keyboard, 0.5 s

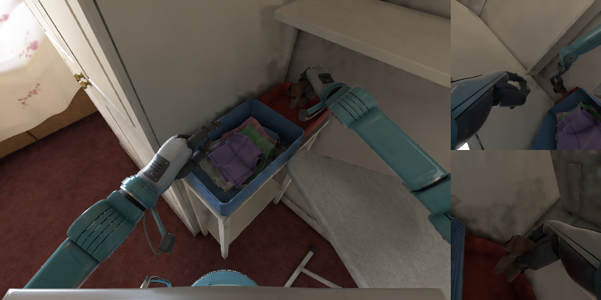R 239 396 512, -4 83 56, -6 -56 83, 12, tips 15 33 125, 21 61 126, 4 61 126. L -47 345 251, 46 58 67, -33 82 -47, 0, tips 32 -78 94, 29 -110 121, 5 -40 64. Base. Head 0 54. Camera 1352, 0 81 58, 100 0 0

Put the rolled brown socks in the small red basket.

R> f22 w41 k3 x12
